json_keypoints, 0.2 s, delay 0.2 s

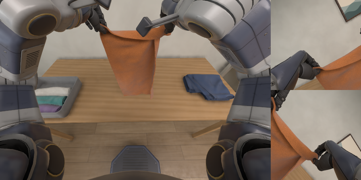R 488 -113 1301, 60 -17 -78, 80 19 57, 1, tips 14 43 122, 22 59 125, 5 59 125, -13 54 122, -28 56 109. L 486 115 1307, 58 -14 -80, -81 -4 -58, 0, tips 16 -39 125, 22 -50 126, 4 -51 127, -13 -47 122, -27 -49 109. Base. Head 0 52. Camera 109 0 1425, 62 0 -79, 0 -100 0
{"right": {"points": [416.0, -92.8, 1395.0, 479.8, -115.3, 1295.4, 496.4, -111.4, 1307.3], "thumb": [13.7, 43.3, 121.7], "index": [21.6, 59.1, 124.6], "middle": [4.8, 59.0, 125.0], "ring": [-12.5, 54.3, 121.5], "little": [-27.8, 56.4, 109.2]}, "left": {"points": [416.7, 132.2, 1402.9, 478.2, 115.0, 1300.9, 494.4, 115.8, 1312.5], "thumb": [15.9, -39.3, 124.6], "index": [21.9, -50.0, 125.6], "middle": [3.8, -50.8, 127.1], "ring": [-12.7, -47.3, 121.7], "little": [-27.2, -48.5, 109.5]}, "base": [0.0, 0.0, 0.000], "head": [-0.002, 0.902]}

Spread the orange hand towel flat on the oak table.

{"right": {"points": [416.0, -93.0, 1395.0, 480.2, -115.5, 1295.7, 496.2, -111.7, 1307.1], "thumb": [18.3, 63.2, 112.1], "index": [20.4, 46.1, 119.6], "middle": [4.9, 51.2, 121.5], "ring": [-12.5, 54.2, 121.5], "little": [-27.7, 56.3, 109.2]}, "left": {"points": [416.8, 132.2, 1403.0, 478.2, 115.1, 1300.9, 494.5, 115.9, 1312.5], "thumb": [18.4, -68.5, 111.2], "index": [18.7, -31.1, 117.6], "middle": [4.9, -39.7, 120.8], "ring": [-12.7, -47.7, 121.7], "little": [-27.1, -48.5, 109.5]}, "base": [0.1, 0.2, 0.000], "head": [0.000, 0.902]}
